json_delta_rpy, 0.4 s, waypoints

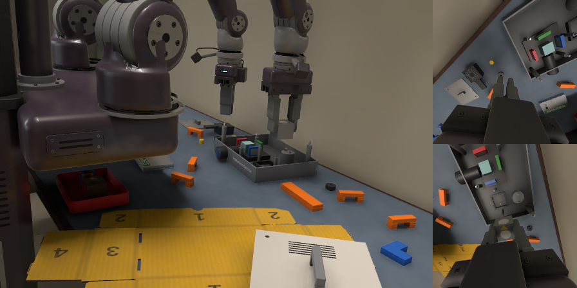R 415 -97 118, 0 -1 -100, 98 -20 0, 36. L 425 151 94, 0 -1 -100, -72 -69 1, 10. Base. Camera -164 -791 360, 49 82 -31, 87 -50 6

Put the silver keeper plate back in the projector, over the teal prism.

{"right": {"position": {"x": -1.6, "y": 39.0, "z": -59.7}, "rotation": {"roll": 0.6, "pitch": 0.0, "yaw": 6.0}, "grip": 0.01}, "left": {"position": {"x": 8.4, "y": 110.7, "z": -16.0}, "rotation": {"roll": 0.7, "pitch": 0.3, "yaw": -29.4}}, "base": {"forward": 0.4, "left": 0.1, "turn_left": 0.0}}
